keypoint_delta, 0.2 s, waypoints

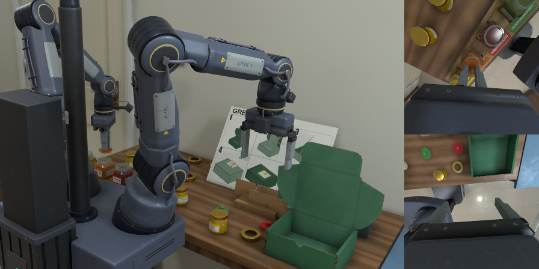R 174 394 1029, 0 100 0, 81 0 -58, 110. L -323 544 1486, 1 100 0, -10 0 -100, 14. Base. Camera 686, 1 31 95, 100 -4 0

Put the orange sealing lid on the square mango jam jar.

R501500500 L494507499500501505498501493
